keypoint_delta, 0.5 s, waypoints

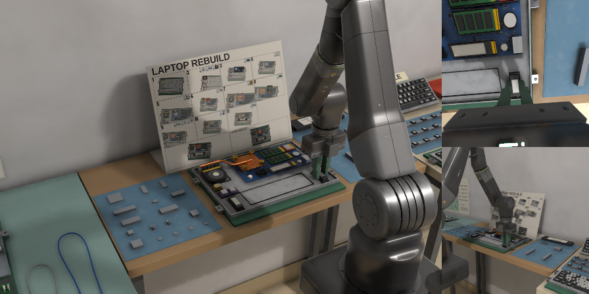R 263 810 1178, 0 100 1, 89 0 46, 17. Base. Camera 835, 0 52 85, 100 1 0

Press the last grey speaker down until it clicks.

R500493500487501492514501506 B500500500
